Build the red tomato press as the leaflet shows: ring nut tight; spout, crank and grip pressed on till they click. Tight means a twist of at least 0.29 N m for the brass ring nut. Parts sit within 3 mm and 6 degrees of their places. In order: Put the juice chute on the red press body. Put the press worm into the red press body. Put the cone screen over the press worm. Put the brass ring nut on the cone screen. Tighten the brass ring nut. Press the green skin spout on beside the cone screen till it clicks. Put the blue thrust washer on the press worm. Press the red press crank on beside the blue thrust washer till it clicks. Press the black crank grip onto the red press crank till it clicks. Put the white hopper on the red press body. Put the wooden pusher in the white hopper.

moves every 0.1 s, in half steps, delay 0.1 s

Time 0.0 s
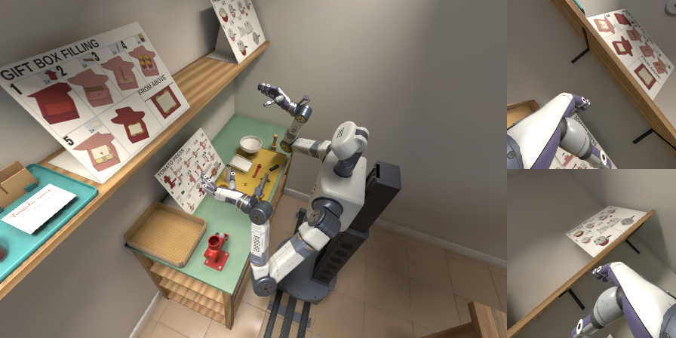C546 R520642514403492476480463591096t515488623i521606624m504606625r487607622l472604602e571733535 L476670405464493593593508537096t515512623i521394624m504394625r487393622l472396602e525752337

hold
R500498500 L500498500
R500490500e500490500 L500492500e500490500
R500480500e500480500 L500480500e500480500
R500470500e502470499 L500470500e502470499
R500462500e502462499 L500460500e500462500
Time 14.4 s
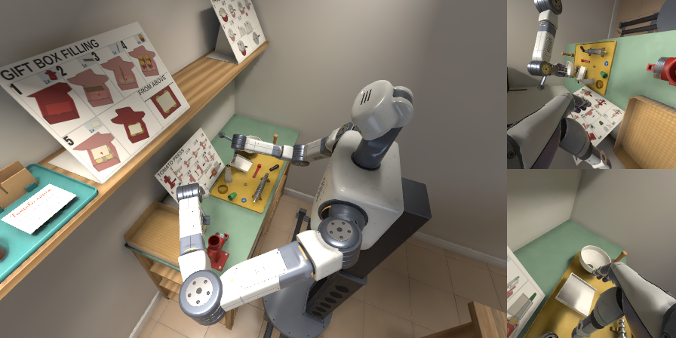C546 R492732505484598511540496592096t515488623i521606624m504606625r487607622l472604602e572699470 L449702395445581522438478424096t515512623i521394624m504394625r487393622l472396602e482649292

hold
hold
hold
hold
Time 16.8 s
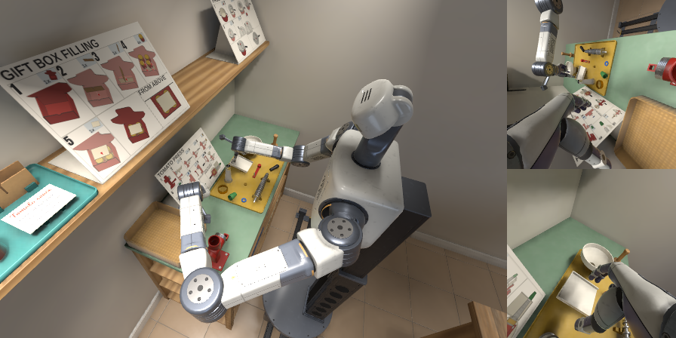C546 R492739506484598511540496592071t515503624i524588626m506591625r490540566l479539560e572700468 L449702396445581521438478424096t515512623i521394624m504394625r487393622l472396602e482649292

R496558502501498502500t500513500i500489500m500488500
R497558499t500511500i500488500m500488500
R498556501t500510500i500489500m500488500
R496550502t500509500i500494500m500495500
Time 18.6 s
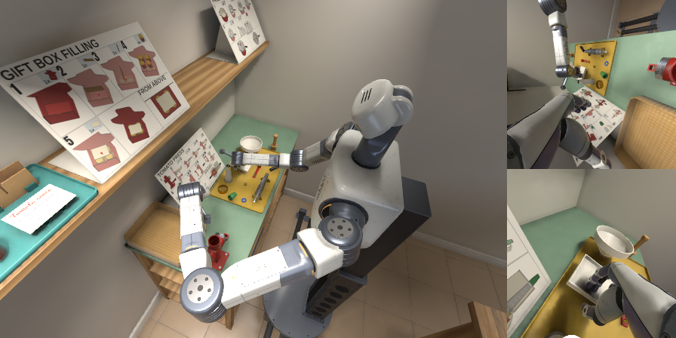C546 R490762508484598510539497592027t515526624i524568625m507568625r490540566l478539560e569701463 L449702396445581521438478424096t515512623i521394624m504394625r487393622l472396602e482649292

hold
R500500500
hold
hold
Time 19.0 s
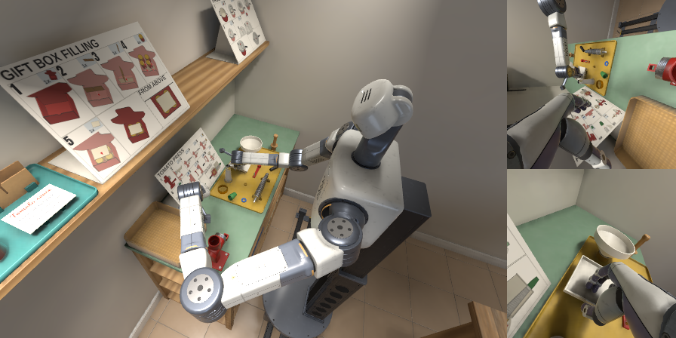C546 R490762509483598510539497592027t515526624i524568625m507568625r490540566l478539560e569701463 L449702396445581521438478424096t515512623i521394624m504394625r487393622l472396602e482649292

R499496498e501496506
R498492496
R499492498
hold
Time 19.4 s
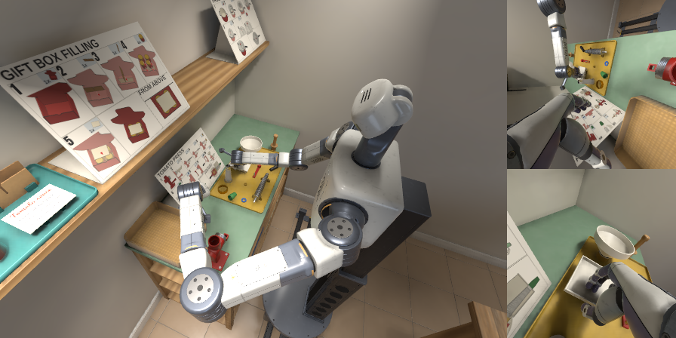C546 R490761508483598510539497592027t515526624i524568625m507568625r490540566l478539560e569701464 L449702396445581521438478424096t515512623i521394624m504394625r487393622l472396602e482649292

hold
hold
R500504500504498489500
R499506498506498480500
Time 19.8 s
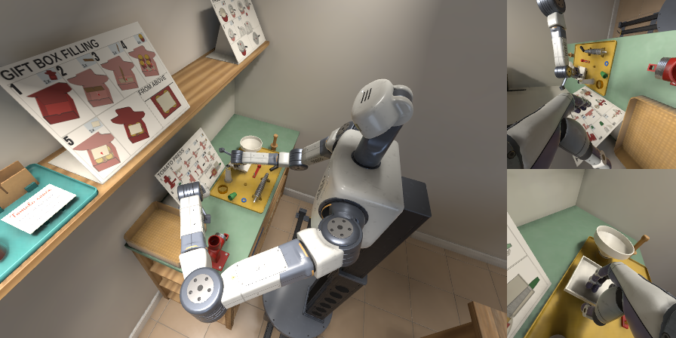C546 R490761509485598510539496592027t515526624i524568625m507568625r490540566l478539560e569701464 L449702396445581521438478424096t515512623i521394624m504394625r487393622l472396602e482649292

R497510495508498476500
R497510495508498479500
R498510496505498487500
R501508497
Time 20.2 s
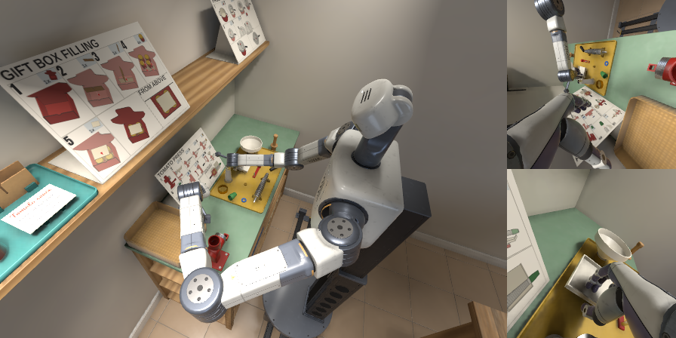C546 R490763508498599515536487592027t515526624i524568625m507568625r490540566l478539560e562698462 L449702396445581521438478424096t515512623i521394624m504394625r487393622l472396602e482649292

hold
hold
hold
hold
R501502497500498496500t500505500i500495500m500496500
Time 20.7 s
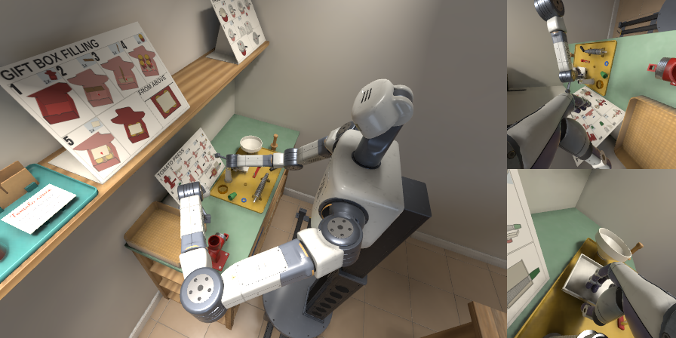C546 R491764508498599515536487592027t515526624i524568625m507568625r490540566l478539560e562698462 L449702396445581521438478424096t515512623i521394624m504394625r487393622l472396602e482649292

R502504495499496494500
R501504493498494492500t500505500i500495500m500496500
R501502493499496494500t500503499m500499500
R501502493499496494500t501511497i499495499m499496499r500500498l501500498
